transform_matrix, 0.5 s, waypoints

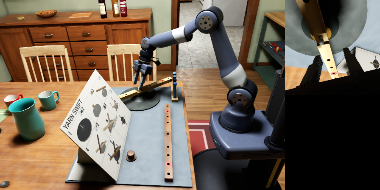R 530 -204 118, 32 25 -91, -61 79 0, 46. Base. Camera 470 852 721, 3 -84 -54, -100 0 -6
matrix: -0.726 -0.609 0.321 0.530 -0.555 0.793 0.250 -0.204 -0.407 0.003 -0.914 0.118; gripper: 0.046
base: 0.000 0.000 0.000

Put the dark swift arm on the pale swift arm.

matrix: -0.425 -0.885 0.189 0.451 -0.808 0.465 0.362 -0.021 -0.408 0.001 -0.913 0.106
